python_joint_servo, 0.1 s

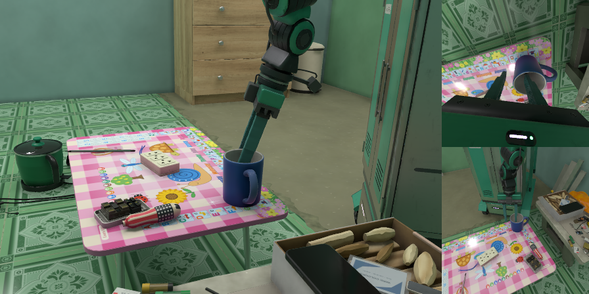R joints -51 77 -15 120 -4 -31 37, 646 179 376, 29 6 -96, -19 98 0, 50. Camera 522 986 700, 20 -92 -35, -97 -22 3
arm.servo_j([-0.889, 1.348, -0.266, 2.094, -0.074, -0.541, 0.639])
arm.gripper.move(0.050)

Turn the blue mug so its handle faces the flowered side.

pass
